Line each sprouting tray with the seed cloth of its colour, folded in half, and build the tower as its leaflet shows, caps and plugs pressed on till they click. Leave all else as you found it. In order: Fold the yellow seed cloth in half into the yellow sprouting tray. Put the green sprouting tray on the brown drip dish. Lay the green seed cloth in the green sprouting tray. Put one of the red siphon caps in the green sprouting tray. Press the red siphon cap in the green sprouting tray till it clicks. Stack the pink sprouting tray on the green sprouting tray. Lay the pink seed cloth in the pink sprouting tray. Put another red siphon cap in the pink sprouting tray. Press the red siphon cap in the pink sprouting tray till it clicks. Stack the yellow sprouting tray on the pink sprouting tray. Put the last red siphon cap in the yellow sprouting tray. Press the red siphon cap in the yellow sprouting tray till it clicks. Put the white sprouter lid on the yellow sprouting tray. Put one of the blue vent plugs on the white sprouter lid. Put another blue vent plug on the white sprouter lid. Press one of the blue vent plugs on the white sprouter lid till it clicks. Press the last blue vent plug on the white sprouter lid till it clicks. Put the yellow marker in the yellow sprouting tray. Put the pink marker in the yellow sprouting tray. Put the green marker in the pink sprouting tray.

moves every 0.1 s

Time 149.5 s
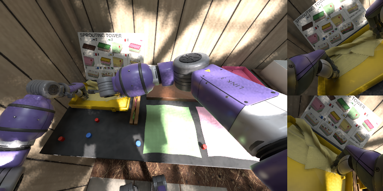C551 R463612344500600503507497600000t515542625i522550625m504547625r488547622e535545313 L412613341500600504493504400000t515459625i522450626m504453626r487453622e405582244

hold
R501503500
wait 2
R500504501
R500504501500500500500
R501503500 L500504501
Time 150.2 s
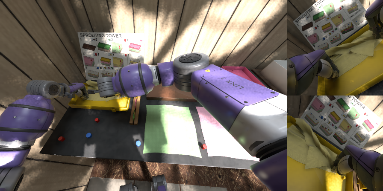C551 R463613344500600504507496600000t514543624i522550625m504547625r488547622e535545313 L412613341500600504493504400000t514457625i521449626m503454625r487453622e405582244

hold
R501504500
L499503500
hold
hold
L500504500
R501503500
hold
hold
hold
R501504500 L499503500
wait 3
L500504500
R501503500
hold
hold
R501501500 L499501500
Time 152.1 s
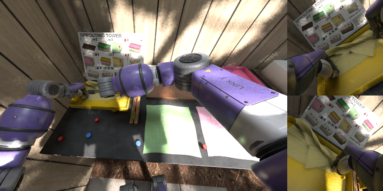C551 R463612344500600504507496600000t515543624i522550625m504547625r488547622e535545313 L412613341500600504493504400000t514457625i521450625m503454625r487453622e405582244

R501498500 L499498500
R500495501 L499495501
R500493500 L500493500
R500493500 L500493500
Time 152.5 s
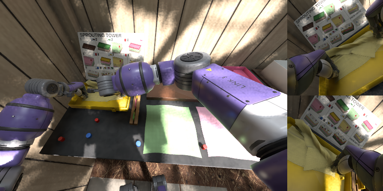C551 R464611344500600503507497600000t514544624i522550625m504547625r488547622e535544313 L412611341500600503493503400000t514457625i521449626m503454625r487453622e404581244

R500493500 L500493500
R500493500 L500492500
R500493500 L500493500t501500500i500501500m501496500r500496500
R500493501t501503499i499498499m500502500r500504500 L500493500
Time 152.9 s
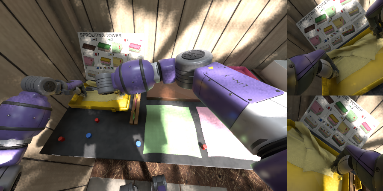C551 R464608344500600504507496600000t514544624i522550625m504547625r488547622e536542314 L412608341500600504493504400000t514457625i521449626m504453625r487453621e404580244

R500494500t501502500i499499500 L500494500
R500496500t500501500i499499500m499503500 Lt500499499
Rt500502499 Lt500498499
Rt500501499 Lt501497499
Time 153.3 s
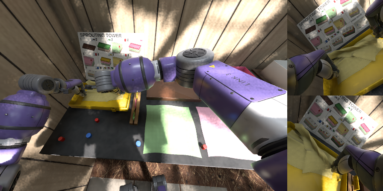C551 R464606344500600504507496600000t514543625i522552626m504550625r488551622e536541314 L412606341500600504493504400000t514458625i521448626m504450625r487449622e403580245

Ri500498499 Lt501496499i500503499
Rt501502499m501500500
Rm501499500
Rt501503499
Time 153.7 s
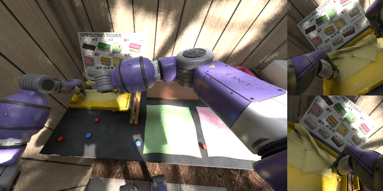C551 R464606344500600504507497600000t513542624i522549625m504551625r488551622e536542314 L412606341500600504493504400000t515458625i522449626m504450625r487449622e403580245

Rt501503499
Rt501503499i500501500 Li500502499
Rt501503499 Lt500497499
Ri500502500
Rt501503499 Lt500496498
hold
Li499503499m500501500
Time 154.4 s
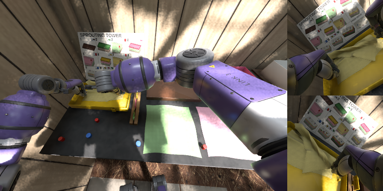C551 R464606344500600503507497600000t513541624i521549625m504550625r488551622e536542314 L412606341500600504493504400000t515457624i522448626m504450625r487449622e403580245

Lt501496499
Lt501495499
Ri501502500 Lt501495499
Lt500496499
hold
Li500502499
Lt500497498
hold
Rt500502499 Lt500496498i500503499
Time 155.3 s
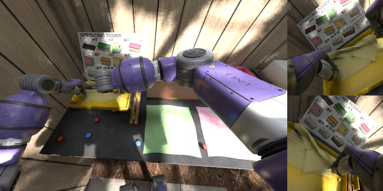C551 R464606344500600503507497600000t513541624i522549625m504550625r488551622e536542314 L412606341500600504493504400000t514458624i522448626m504450625r487449622e403580245

Lm500501499
Li499503499
Rt501504498 Li499503499
hold
R501501500t500499499i501507501m500504500r500504500 Lt500501500i500497500m500495501r500495501
R501502500t500488501i501516502m500514501r499513500 L500501500t500514501i501486501m500485501r500489500
R501503499499500500500t500480500i501523502m500520501r500518500 L500502500t500522501i500479501m500477502r500478500
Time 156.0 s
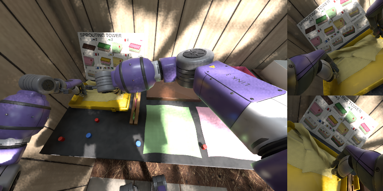C551 R464606344500600503507497600000t513539623i522553627m504554625r487555622e536542314 L412606341500600504493504400000t514460624i522445626m504446625r487445622e403580245

Ri500522501m500517500r500512499 L500502500499500500500t500521500i500480500m500481500r501484499
R500502500t501489500i499512498r500510500 L500502500m500488499r500487500
R500502500r500505500 L500502500499500500500t501505500i499496499r500494500
R500502500499500500500t501499501i499500499 L500502500
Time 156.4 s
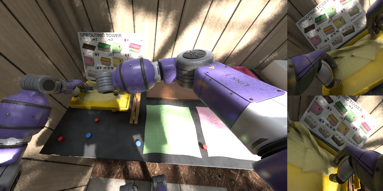C551 R464607344500600502507498600036t514521624i522573626m504571625r487571622e536542314 L412607341500600502493502400040t515481624i521426626m504426625r487426622e403580245

R500502500i500499500 L500501500
R501502500t500501500i500499500 L500501500499500500500
R501502499499500500500 L500502500
R501502499t501501500i499499500 L500502500
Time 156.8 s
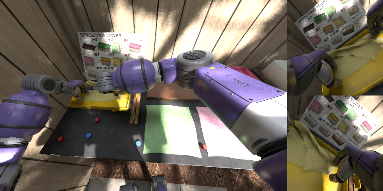C551 R464608343500600501507499600035t514521624i522572626m504571625r487572622e537543314 L412608341500600501493501400040t515481625i521426625m504426625r487425622e404580245

R500503500 L500502500
R500503500 L500502500499500500500
R500502500499500500500
R501503500 L500502500
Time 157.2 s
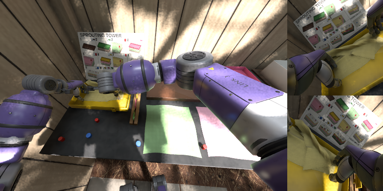C551 R464609343500600500507500600034t515522624i521571626m504571625r487572622e537543314 L412609341500600500493500400040t515481625i521426625m504426625r487425622e404580246

R501504500 L500504500
R500504500 L500505500
R500504500 L500504500
R500504499 L500504500
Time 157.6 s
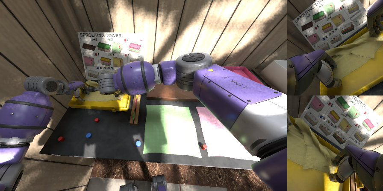C551 R465611343500600500507500600034t515522624i521571626m504571625r487572622e537544313 L412611341500600500493500400040t515481625i521426625m504426625r487425622e404581245

R500504500 L500504500
R500503500e498498500 L500503500
hold
hold
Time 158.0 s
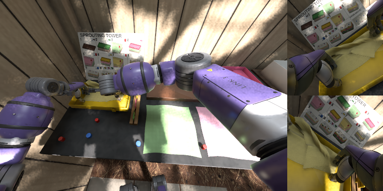C551 R465612343500600500507500600034t515522624i521571626m504571625r487572622e536544313 L412612341500600500493500400040t515481625i521426625m504426625r487425622e404581245

hold
hold
R500502500 L500502500
R500503500 L500503500
R500504500 L500504500
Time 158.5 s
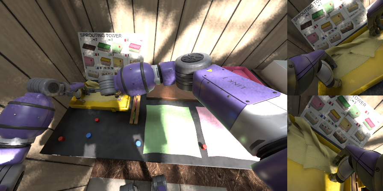C551 R464612343500600500507500600034t515522624i521571626m504571625r487572622e536545313 L412613341500600500493500400040t515481625i521426625m504426625r487425622e405581245

R500504500 L500503500
L500503500
Ri501501500 L500504500
hold
Lt500500499
hold
Li501499500
L500504500
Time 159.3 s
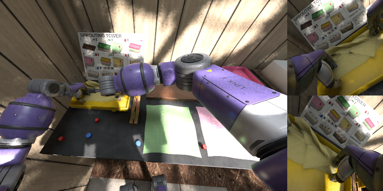C551 R464613344500600501507499600034t515522624i521571625m504571625r487572622e536545313 L412613341500600501493501400040t515481624i521426625m504426625r487425622e405581245

hold
Lt500500501m500500501
hold
R500504500500500500500i500501500
R500504499501500500500 L500504500501500500500
R500504499501500499500 Li500499500
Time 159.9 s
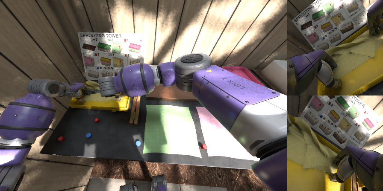C551 R464613344500600502507498600034t515522624i521571625m504571625r487572622e536545313 L412613341500600502493502400040t515481625i522425625m504426626r487425622e405582245

Li499500500m499499500
L500504500
hold
R500503500i500501501 Lm500499500
L500503500
hold
R500504500
hold
L500504500m501500500
hold
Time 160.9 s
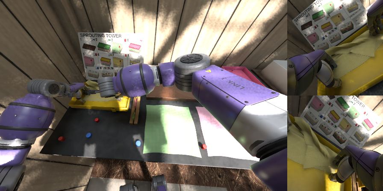C551 R464613344500600503507497600034t515522624i521571626m504571625r487572622e535545313 L412613341500600502493502400040t515480625i521425625m504425625r487425622e405582244

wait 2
L500504500499500500500t500501499
hold
Ri501501500 L500503501m499501500
hold
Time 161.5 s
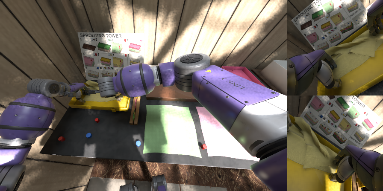C551 R464613344500600503507497600034t515522624i521571625m504571625r487572622e535545313 L412613341500600501493501400040t515481624i521426625m504426625r487425622e405581245

L500504500499500500500
Lt500499500i501500500
Ri500501500 Lt500499501
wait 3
Rt500501500i500500501m500498500r500498500 Lt500499500i500501500m500501500r500502500
Rt500505500i500496500m500495500r500495500 Lt500495500i500504500m500505500r500505500
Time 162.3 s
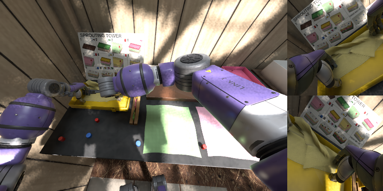C551 R464613344500600502507498600033t515522624i521571625m504570625r487571622e535545313 L412613341500600501493501400039t515480624i521426625m504426625r487426622e405581245

Ri500495500r500495500
Ri500494500m500495500r500495500 Li500504500m500505500r500505500
Rt500504500i500495500m500495500r500495500 Lt500494499i500504500m500505500r500505500
Rt500504500i500495500m500495500r500495500 Li500504500r500505500
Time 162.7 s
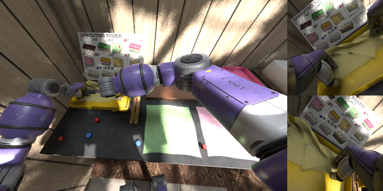C551 R464613344500600503507497600022t515528624i521566626m504564625r487564622e535545313 L412613341500600500493500400030t515477624i521432625m504433625r487433622e405581245

Rt500504500i500494500m500495500r500495500 Lt500495500i500504500m500504500r500505500
Rt500504500i500494500m500495500r500494500 Lt500496500i500504500m500504500r500505500
R500504499t500504500i500494500m500495500r500494500 Lm500504500r500505500
Rt500504500i500494500m500495500r500494500 Lt500496500i500504500m500504500r500505500
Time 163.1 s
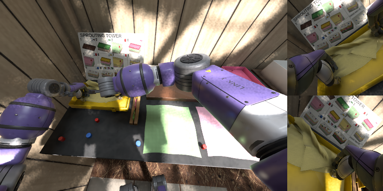C551 R464613344500600503507497600012t515532624i521561626m504557625r487557622e535545313 L412613341500600501493501400022t515473624i521436625m504437625r487439622e405581245

R500504499t500505500i500494500m500495500r500494500 Lt500496500i500504500m500504500r500505500
Rt500505500i500493500m500495500r500494500 Lt500495500m500504500r500505500
Rt499505500i500493499m500495500r500494500 Lt500494500i500504500m500504500r500505500
Rt499505500i500492499m500495500r500494500 Lt500494500i500504500m500504500r500505500
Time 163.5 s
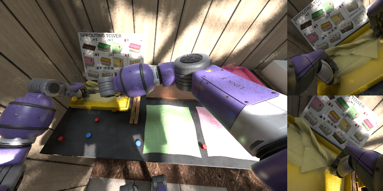C551 R464613344500600503507497600001t515537625i521554626m504552626r487550622e535545313 L412613341500600500493500400014t515470625i521440625m504442625r487445622e405581245

Rt500505500i500493499m500494500 Lt500494499i500504500m500505500r500506500
Rt500507499i500498499 L500504500t500493499i500504500m500505500r500506500
Rt500507498i499495498m500497498 Lt500493499i500504500m500505500r500506500
R500504499t501513496i499492497m500495497 Lt500495500i500504500m500505500
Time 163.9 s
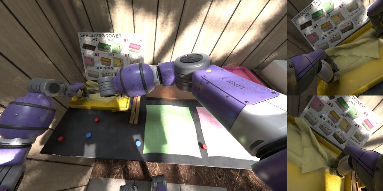C551 R464612344500600503507497600000t515536626i521551626m504550626r487547622e535545313 L412613341500600501493501400002t515463624i521445625m504448625r487452622e405581245

Rt501516495i499491497m500494497 Lt500496500i500504500m500504500
Lt500496500i500504500m500505500
Lt500495500i500505500
Li500506499
